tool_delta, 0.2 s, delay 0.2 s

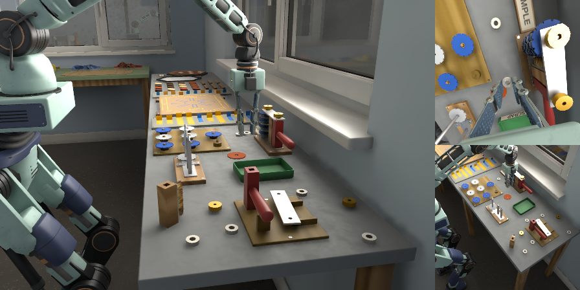R 90 318 1086, 1 100 0, 99 -1 17, 24. Base. Camera 384, 0 33 95, 100 1 0

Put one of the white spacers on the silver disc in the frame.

R475442430501500500495 B500500500
